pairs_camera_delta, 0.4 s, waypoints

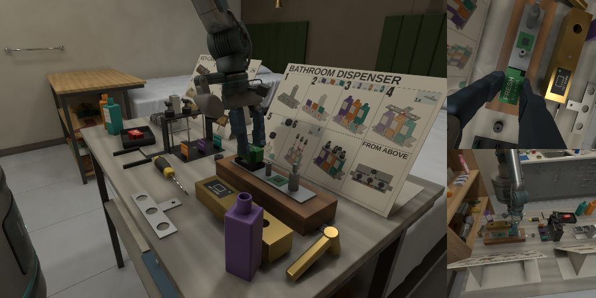R 54 0 639, 17 97 19, -81 25 -53, 33. Camera 357, -2 -91 -40

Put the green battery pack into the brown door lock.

position x=-1 y=+4 z=+3 grip=-32
